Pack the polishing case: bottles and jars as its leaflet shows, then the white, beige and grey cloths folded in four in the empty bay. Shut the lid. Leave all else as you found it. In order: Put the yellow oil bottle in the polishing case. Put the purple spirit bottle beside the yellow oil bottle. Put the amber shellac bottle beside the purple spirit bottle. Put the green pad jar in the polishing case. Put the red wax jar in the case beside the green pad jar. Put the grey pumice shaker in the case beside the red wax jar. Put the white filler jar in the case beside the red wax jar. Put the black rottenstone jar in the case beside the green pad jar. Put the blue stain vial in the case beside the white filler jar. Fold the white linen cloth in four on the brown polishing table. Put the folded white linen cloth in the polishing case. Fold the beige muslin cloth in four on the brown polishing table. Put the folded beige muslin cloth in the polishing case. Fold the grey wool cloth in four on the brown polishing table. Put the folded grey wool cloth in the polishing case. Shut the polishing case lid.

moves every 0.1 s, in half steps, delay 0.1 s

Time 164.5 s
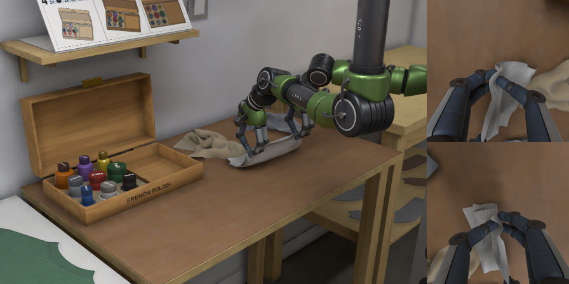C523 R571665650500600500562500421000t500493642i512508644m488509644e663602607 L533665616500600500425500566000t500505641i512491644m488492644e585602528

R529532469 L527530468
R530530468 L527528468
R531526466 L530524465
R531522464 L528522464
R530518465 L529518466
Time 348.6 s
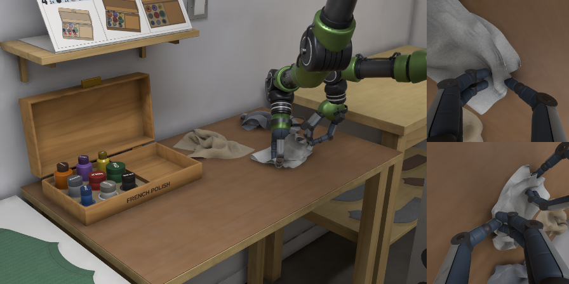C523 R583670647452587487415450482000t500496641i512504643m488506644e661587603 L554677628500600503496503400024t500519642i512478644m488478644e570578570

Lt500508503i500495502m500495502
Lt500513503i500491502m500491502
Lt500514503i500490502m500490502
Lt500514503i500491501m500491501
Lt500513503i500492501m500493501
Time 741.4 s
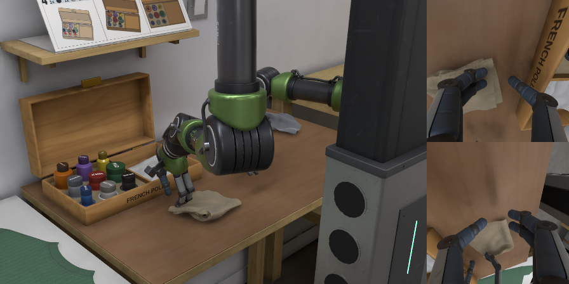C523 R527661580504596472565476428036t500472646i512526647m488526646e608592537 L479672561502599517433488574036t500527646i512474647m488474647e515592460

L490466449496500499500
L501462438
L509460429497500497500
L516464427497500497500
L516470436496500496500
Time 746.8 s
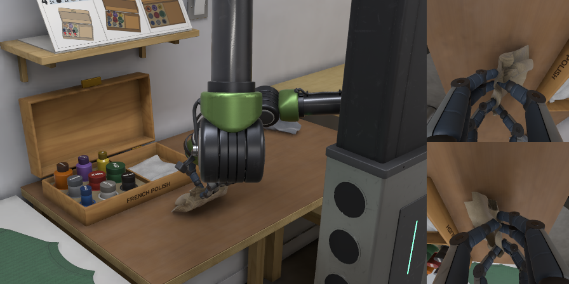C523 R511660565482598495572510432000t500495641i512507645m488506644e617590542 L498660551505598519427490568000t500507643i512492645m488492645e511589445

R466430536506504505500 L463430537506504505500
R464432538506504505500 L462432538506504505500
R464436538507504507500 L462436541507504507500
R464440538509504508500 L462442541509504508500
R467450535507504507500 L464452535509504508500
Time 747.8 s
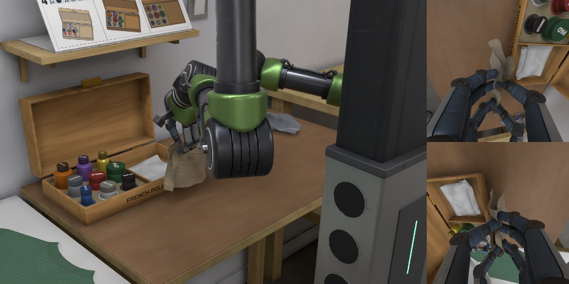C523 R498639578474597503568521429000t500495641i512507645m488506644e608592542 L485639565498597526432480571000t500507643i512492645m488492645e515591453

Lt500491496
Lt500489495i500510496m500510496
Lt500486493i500512495m500512495
Lt500491496i500507497m500508497
Li500507497
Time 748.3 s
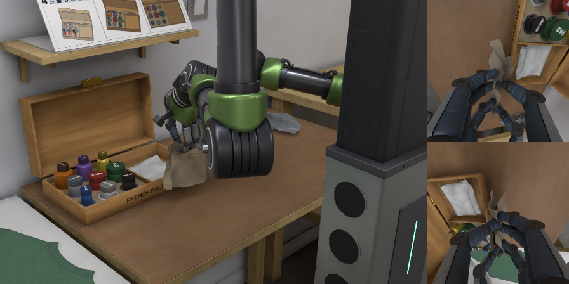C523 R498639578474596503568521430000t500495641i512507645m488506644e608592542 L485638565498596526432479571000t500506643i512493645m488492645e515591453

hold
hold
hold
hold
hold
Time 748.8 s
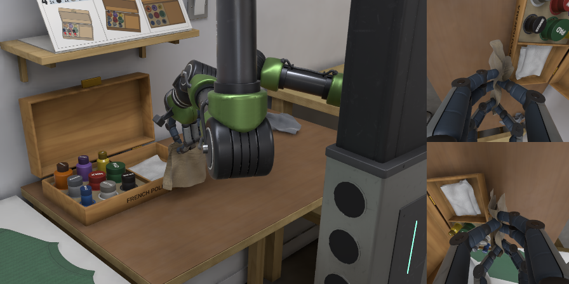C523 R498639578474597503568521430000t500495641i512507645m488506644e608592542 L485638565498596526432479571000t500506643i512493645m488492645e515591453

hold
hold
hold
hold
hold
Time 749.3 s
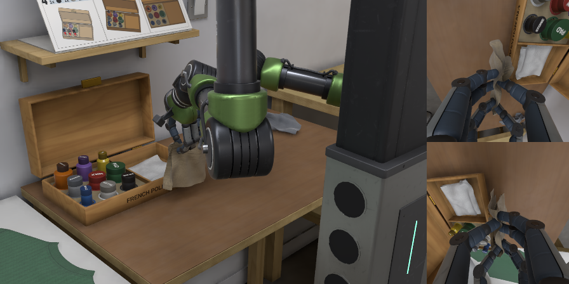C523 R498639578474597503568521430000t500495641i512507645m488506644e608592542 L485638565498596526432479571000t500506643i512493645m488492645e515591453

hold
R489492517504500504500 L491492516504500504500
R476484535509500508500 L477486533509500508500
R462478555513500512500 L462480555513500512500
R454476567516500515500 L452478565516500515500
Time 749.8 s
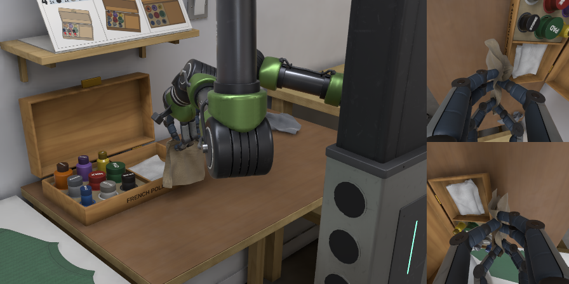C523 R496637581471596506567524430000t500495641i512507645m488506644e607592542 L482637568495596529433475570000t500506643i512493645m488492645e514591455

R446480575517500516500 L444478574516500515500
R440484578516500515500 L440482575516500515500t500490495i500508496m500509496
R437490578515500514500 L436488577513500515500t500487493i500511495m500511495
R436492577515500514500 L436492577513500515500t500484492i500513495m500513494
R436496577515500514500 L434496576515500514500t500482490i500515493m500515493
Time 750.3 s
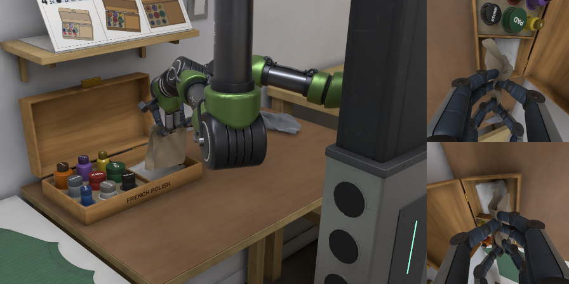C523 R483634598462591516564539434000t500495641i512507645m488506644e597593544 L470634585486591539436461567000t500506643i512493645m488493645e513593466

R436496577515500514500 L434498576515500514500t500480488i500517492m500518491
R436498577513500512500i500482491 L434498576515500514500t500477486i500519490m500520490
R434500576513500512500 L434500576513500512500
R433502574512500511500 L433502574512500511500
R434504573512500511500 L433504571512500511500
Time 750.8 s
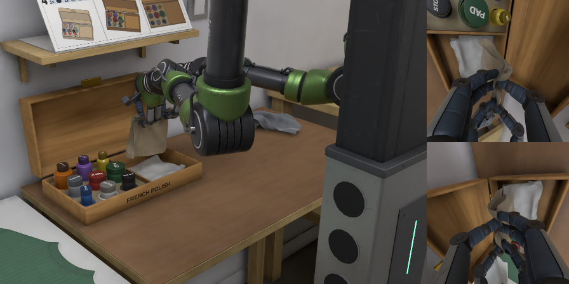C523 R469634614454585524560550438000t500496641i512507645m488506644e584593550 L456634601477585547440449562000t500506643i512494645m488493645e508593481

R440504567510500510500 L438504566510500510500
R447504557509500508500 L445504555509500508500
R458502545507500507500 L456504544506500505500
R468504534 L467504532504500504500
R488514513 L488514513
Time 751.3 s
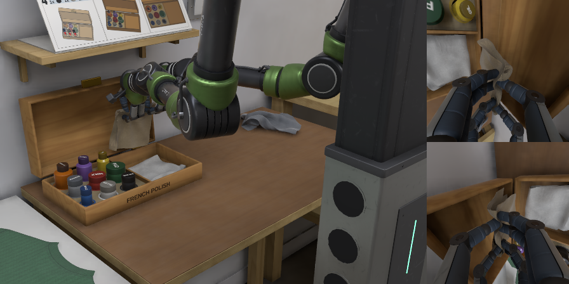C523 R457635627449581529557558441000t500496640i512507645m488506644e571589558 L443635614473581552443443559000t500506643i512494645m488493645e502591494

R506526497 L504526496
R521540481499500499500 L519540480499500499500t500479487i500517491m500518491
R529546472496500496500 L527546471496500496500t500485492i500513494m500513494
R533548468494500495500 L533548465494500495500t500490495i500508496m500509496
R536546465493500493500 L534546464493500493500t500492496i500507497m500507497
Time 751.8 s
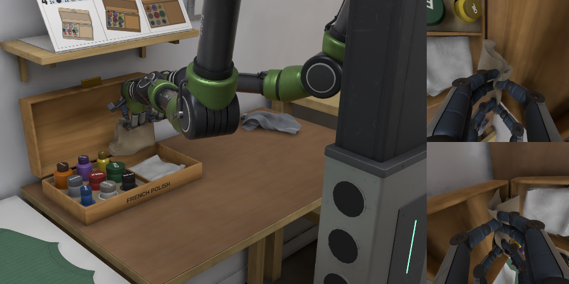C523 R458642626449581529558557441000t500496640i512507645m488506644e571589558 L445642613473581552443443559000t500506643i512494645m488493645e502591495

R536546462491500492500 L536546462491500492500
R536544462490500490500 L534544464490500490500t500491496
R536546462488500489500 L534544464488500489500t500488495i500510496m500510496
R536546465487500488500 L534546464485500486500t500491496i500508497m500508497
R536546465485500486500 L536546465485500486500
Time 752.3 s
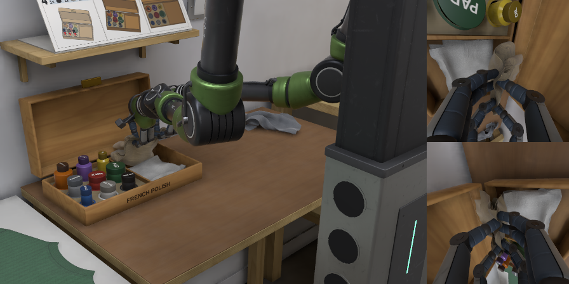C523 R465652618455586523561549437000t500496641i512507645m488506644e576591555 L452652605479586546440451563000t500506643i512493645m488493646e504592490

R536546465484500485500 L536546465484500485500
R534546466481502482500 L534546464481500482500
R533546465480500478500 L533546465478500479500
R533544465477500475500 L533546465475500477500t500488494i500510496m500511495
R532542466474500475500 L533544465475500477500t500485492i500513494m500513494
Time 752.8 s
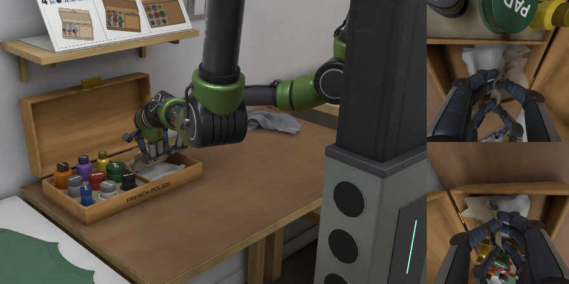C523 R473662611466593512566532432000t500496641i512507645m488506644e577591554 L459662598490593534434468568000t500506643i512493645m488493646e505592488

R529538469477500478500 L530538468478500477500t500483490i500515493m500515492
R525532474480500481500 L525530474481500479500t500480488i500517491m500517491
R516520483 L516518483t500478486i500519490m500519490
L508508491493500493500t500477485i500520489m500520489
Lt500481489i500516492m500516492
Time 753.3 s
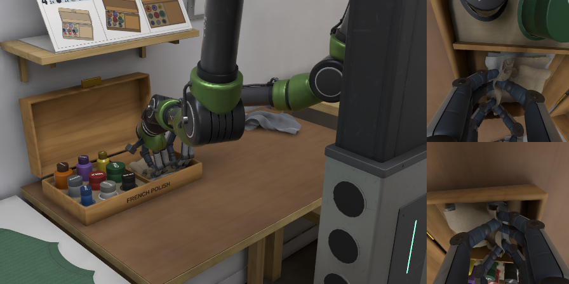C523 R478669605479598498569513429000t500496641i512507645m488506644e575591556 L465669592503598521431487571000t500506643i512494645m488493645e504592490

Lt500487493i500511495m500511495
R503498500 Lt500491496i500508497m500508497
hold
Rt500514493i500486493m500488495 Lt500492497i500507497m500507497
R503498497t500511495i500488495m500491496 L501498496t500498499i500502499m500503499
R501498496t500509496i500490496m500492497 Lt500506502i500495501m500495501
R503496494t500501500i500496498m500498499 L501496493t500509502i500493501m500493501
Rt500490504i500507501m500508502 Lt500512502i500489502m500490501
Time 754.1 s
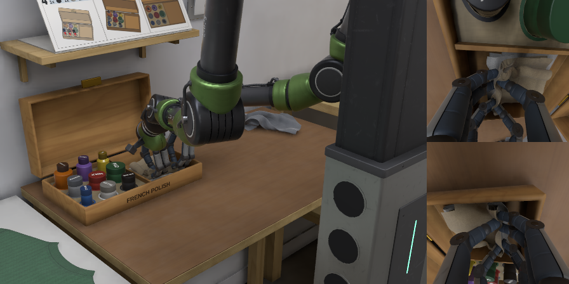C523 R478669605480598498569513429000t500495641i512507645m488507644e575591555 L465669592504598520431488572000t500508644i512493645m488492646e504592490

R503496494t500487504i500510501m500510502 L503496494t500508501i500493501m500493500
R500498494t500484504i500513502m500513502 Lt500507500i500493500m500493500
R500498494t500490501 L503498494
R500496494t500493500i500507500m500507500 L501496496t500506500i500494500m500494500
R503496494t500496500m500505500 L501496496t500504500
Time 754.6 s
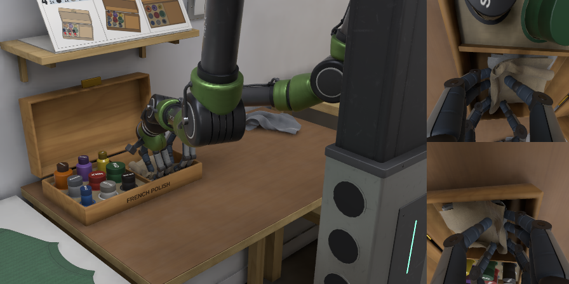C523 R478669604480598498569513428022t500480646i512519647m488519646e575591555 L465669591504598520431488572022t500520645i512481647m488481647e505592489

R503496494t500497500i500504500 L501496496t500503500i500496500m500496500
R503498494 L503498494i500497500m500498500
R504486493499500499500 L505488491499500499500t500501500i500496500
R508468488496500496500 L510470487496500496500
R515448484494500495500i500503500 L515448481i500496500
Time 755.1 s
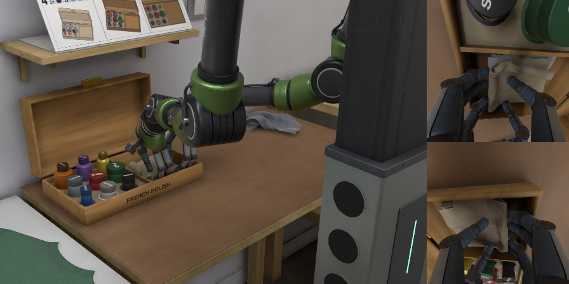C523 R478668603480598497569512428031t500475645i512522646m488523646e576591555 L465668590504598520431488572030t500525646i512478646m488477647e505592489

R522432477i500501500 L521430478
R532428472500500500500 L529426469500500500500i500499500
R547434465503500503500 L535436456501500501500i500501500
R560450460 L542450444503500503500
R572466458503500503500 L546466433504500504500
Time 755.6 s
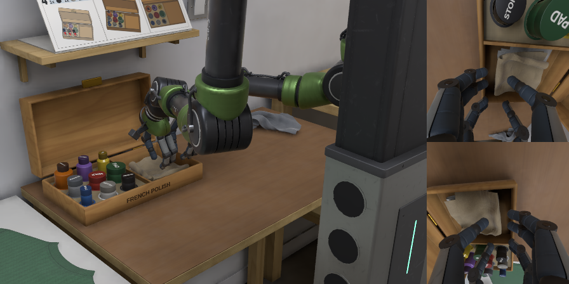C523 R483656599481598496569510428032t500475645i512525646m488524646e583592551 L469656585505598519431490572033t500525646i512475646m488476647e508593481

R578478458503500503500 L550478429i500501500
R578484458503500503500 L547484429503500503500
R571486462503500503500 L543486436
R560488468 L537490447501500501500
R543492477 L526492461
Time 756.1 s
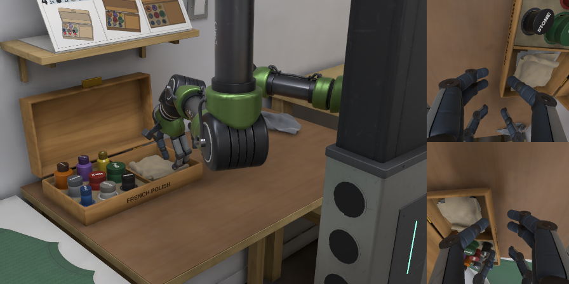C523 R499651590479598498569513428032t500475645i512525646m488524646e601593543 L479651571503598521431487571032t500525646i512476646m488476647e513593464

R524496487
L507498490
hold
hold
hold
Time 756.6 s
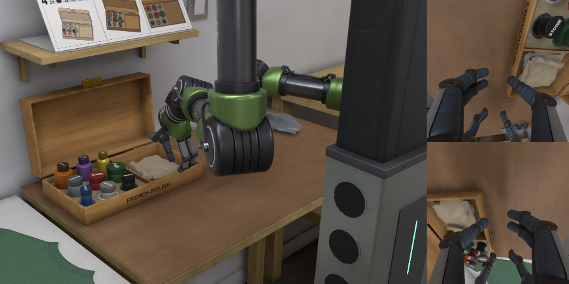C523 R504650587479598498569514429032t500475645i512525646m488524646e606592540 L482650566503598521431486571032t500525646i512476646m488476647e515592458

R489504509 L490498507500500503500
R474510519501500499500 L478496518
R456516532503500497500 L463496528500500506500
R445520538503500494500 L454496537502498507500
R436522544503500494500 L449496540502498507500
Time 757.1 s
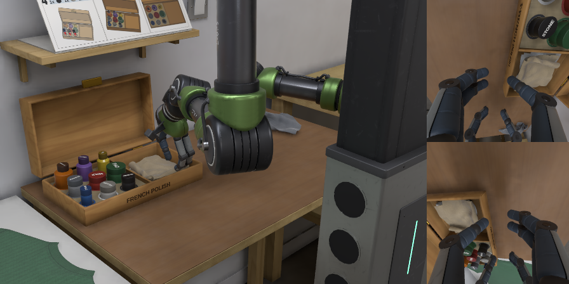C523 R500651590480598499569513429032t500475645i512525646m488524646e602593542 L479649569501598521431485571032t500525646i512476646m488476647e514592461

R435522546503500494500 L446494543502498507500
R434522547503502494500 L446494543500500508500
R435524546503502494500 L446494543500500508500
R440530543503502494500 L449496543500500508500
R449538537503500494500 L453496544502500507500
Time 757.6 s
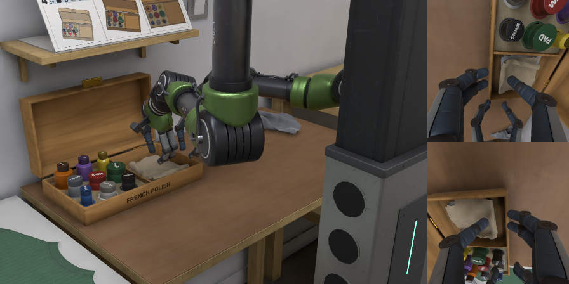C523 R487656600484599500569511428032t500475645i512525646m488524646e585593550 L468649578496598522432481571032t500525646i512476646m488476647e511593472

R464546527 L460500542504500507500
R479550516 L469502539
R490546507 L477502530504500504500
R497536503 L482502525504500504500
R492520506 L488502519
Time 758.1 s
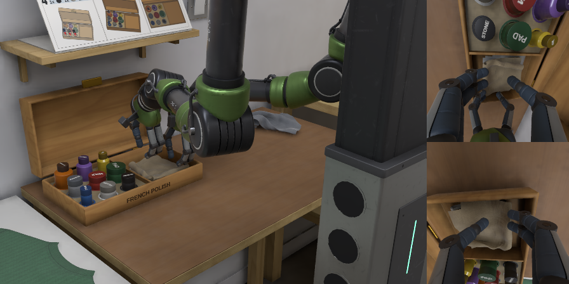C523 R479666606487599501569510428032t500475645i512525646m488524646e574590555 L459649587492597523433477570032t500525646i512476646m488476647e508593481

R488510510 L491504519
R482502516 L492504520
R481500518 L492508520501500501500
R479500516 L491506522
R479498516 L492506520
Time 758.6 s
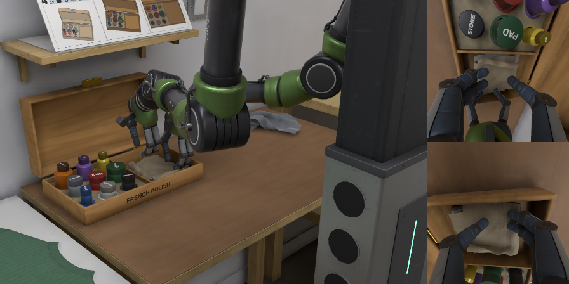C523 R476669608487599501569510428032t500475645i512525646m488524646e569589558 L457650591491596525433476570032t500525646i512476646m488476647e506592485

R479498516 L491504519501498501500
R481494518 L492506520
R489480514 L492510523503500503500
R498462511499500501500 L494516527
R513446512497502503500 L494522533503500503500
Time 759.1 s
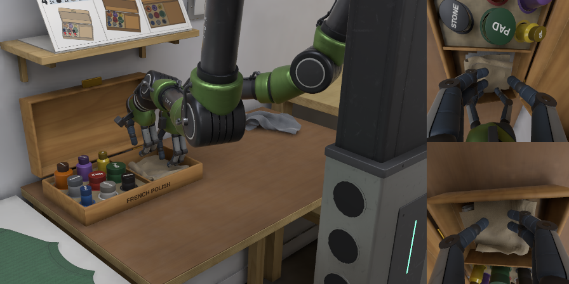C523 R472668612487599502569510429032t500475645i512525646m488524646e564587561 L454652596490596526433474569032t500525646i512476646m488476647e504592489

R529438513497506503500 L496524540
R551446513497510503500 L503526541
R567458508499514501500 L507524542
R578468507499518501500 L511524541
R582470506499520501500 L513524539
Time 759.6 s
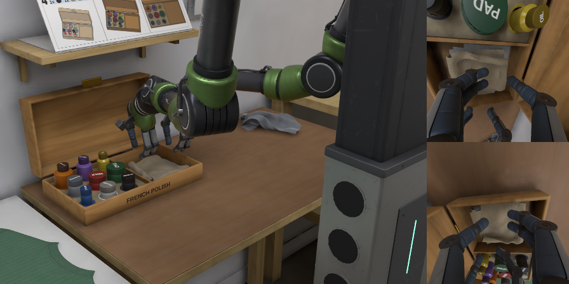C523 R478658615485599500565510425032t500475645i512525646m488524646e572590558 L454657604489596527433473569032t500525646i512476646m488476647e502590498

R584472504499520501500 L511526535
R579476503500520500500 L509528528
R555484500500514500500 L508522518
R531492499
hold
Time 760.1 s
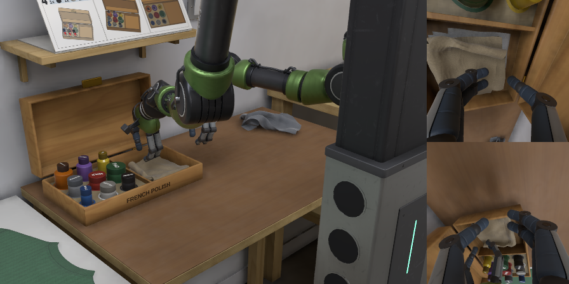C523 R494652616484599502554510417032t500475645i512525646m488524646e585592552 L456663611489596527433473569032t500525646i512476646m488476647e500587506

hold
hold
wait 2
R500498497
R500496497
hold
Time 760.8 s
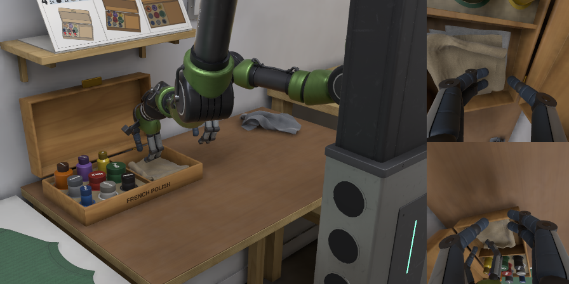C523 R496652616484599502554510416032t500475645i512525646m488524646e586593552 L456664611489596527433473569032t500525646i512476646m488476647e500587506

hold
hold
R525494494500508500500 L500510500
R548490490500516500500 L500520503
R560488488500520500500 L500524503
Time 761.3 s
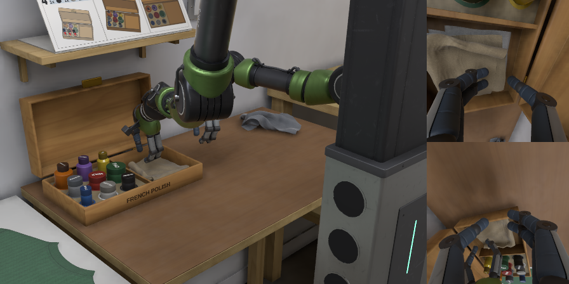C523 R497651615484599502552510415032t500475645i512525646m488524646e586593551 L456665612489596527433473569032t500525646i512476646m488476647e500587507

R556488490500518500500 L501522501
R545490493500516500500 L494514492
R537492496500516500500 L484504485
R532496498501518499500 L474498478
R532496498501518499500 L471496475
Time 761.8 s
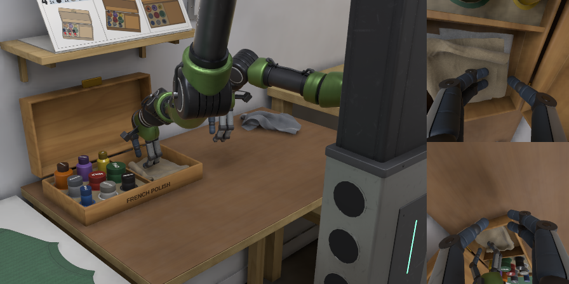C523 R507650614485599504540510409032t500475645i512525646m488524646e594593546 L454668611489596527433473569032t500525646i512476646m488476647e499586509

R534496496500518500500 L471496473
R534496496500518500500 L472494471
R532496498500518500500 L474492473
R531496496500518500500 L475490474
R528496499500518500500 L487476479
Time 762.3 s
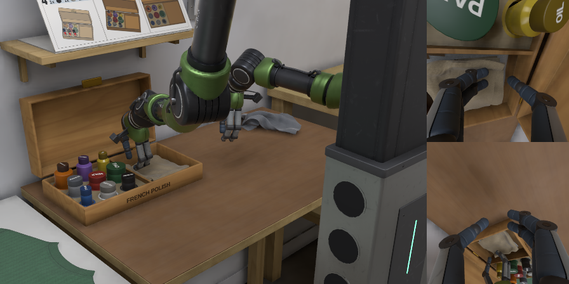C523 R514649614485599506528510405032t500475645i512525646m488524646e597593543 L448667606489596527433473569032t500525646i512476646m488476647e498587504

R524496498500518500500 L501460482497500497500
R524498498501520499500 L519442482496500496500
R525498496501522499500 L535436478494500495500
R523498496500522500500 L554440469494500495500
R518498498500522500500 L568450463494500495500
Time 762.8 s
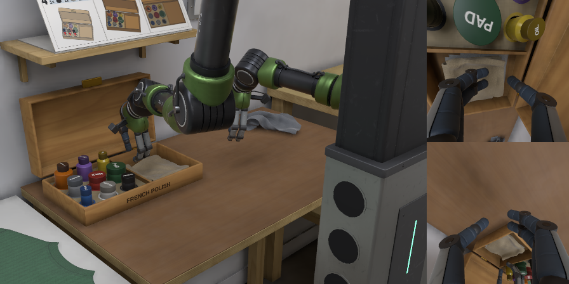C523 R519649614487599509514511402032t500475645i512525646m488524646e600593542 L450658602491596525432476570032t500525646i512476646m488476647e500589499

R516498498500522500500 L577458459494500495500
R514498500500520500500 L578464458494500495500
R514498500500520500500 L578470455494500495500
R513498498500520500500 L578476449494498495500
R514498497500518500500 L576484445494496495500
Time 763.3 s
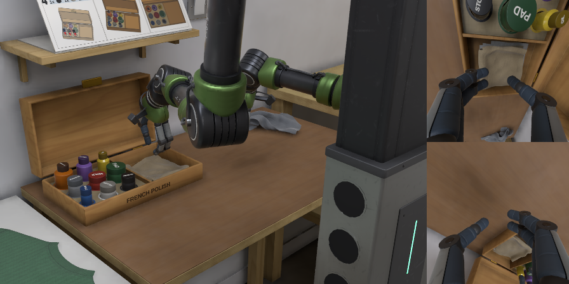C523 R523649614488599510499510401032t500475645i512525646m488524646e600593541 L466650593494598521432481570032t500525646i512476646m488476647e506592488

R514500497500516500500 L575490441494494495500
R513500498500516500500 L573494437496492493500
R513500498501516499500 L572496436496492493500
R510498498501516499500 L567496440496492496500
R508498497500514500500 L562496446496494496500
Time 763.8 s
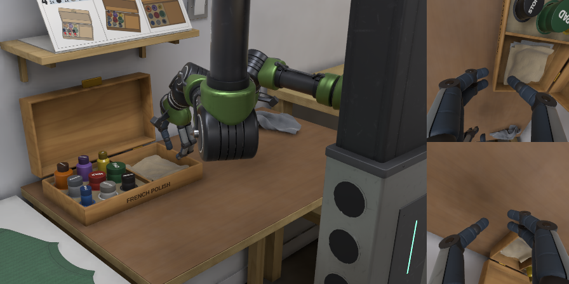C523 R525649614490599512487510401032t500475645i512525646m488524646e600593542 L481648580497598517428486568032t500525646i512476646m488476647e510593475

R507498498500512500500 L552496453496494496500
R507500498500510500500 L541498462
L526498475
hold
hold
